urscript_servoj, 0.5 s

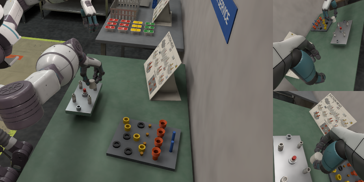R joints 140 26 -96 121 75 -59 55, 575 152 203, 1 0 -100, 66 75 0, 24, tips 21 35 153, 34 80 154, 8 79 154. L joints 104 109 -54 110 126 -78 -40, 452 578 303, 0 0 -100, -71 71 0, 50, tips 21 -23 153, 30 -93 155, 6 -94 154. Torso joints 380. Base. Camera 888 -952 981, -6 81 -59, 99 12 6
servoj([2.4392, 0.4532, -1.6821, 2.1203, 1.3067, -1.0296, 0.9661]) # right
rq_move(203) # right
set_thumb([0.021, 0.035, 0.153]) # right
set_index([0.034, 0.080, 0.154]) # right
set_middle([0.008, 0.079, 0.154]) # right
servoj([1.8159, 1.9088, -0.9351, 1.9222, 2.2020, -1.3616, -0.6922]) # left
rq_move(148) # left
set_thumb([0.021, -0.023, 0.153]) # left
set_index([0.030, -0.093, 0.155]) # left
set_middle([0.006, -0.094, 0.154]) # left
set_torso([0.380])
set_base([0.000, 0.000, 0.0000])

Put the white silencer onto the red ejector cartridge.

servoj([2.4260, 0.3626, -1.6698, 2.1793, 1.2373, -1.0690, 1.1055]) # right
rq_move(235) # right
set_thumb([0.024, 0.061, 0.144]) # right
set_index([0.031, 0.065, 0.150]) # right
set_middle([0.008, 0.067, 0.149]) # right
rq_move(149) # left
set_base([0.000, 0.000, -0.0001])
